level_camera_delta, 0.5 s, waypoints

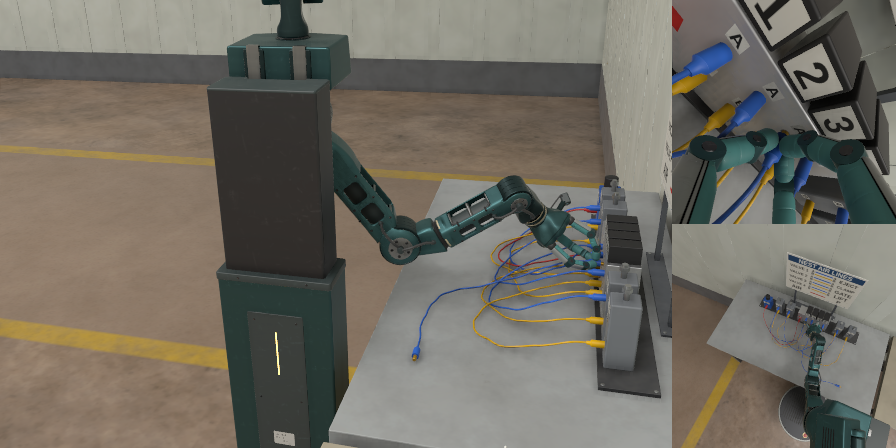R 543 762 1488, 78 54 -30, -5 -43 -90, 6, tips 0 -15 151, 4 2 147, -13 7 151. Base. Camera 874, -1 40 91, 100 4 0

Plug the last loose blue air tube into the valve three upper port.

R500501500500500499509t500495501i505503501m495502501 B500500500
